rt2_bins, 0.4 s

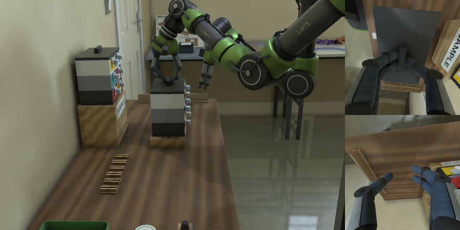R 405 -425 136, 25 0 -97, 2 100 1, 40, tips 0 -29 145, 12 28 147, -12 28 146. L 533 -202 212, -6 -2 -100, 100 -1 -6, 8, tips 0 12 143, 12 -13 146, -12 -13 147. Base. Camera 445 1036 542, 6 -94 -35, -100 -5 -3

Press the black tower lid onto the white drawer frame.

0 129 128 127 128 128 128 174 128 128 128 128 128 128 128 128 128 129 128 134 128 128 128 216 128 140 132 128 116 130 128 116 130 128 128 128
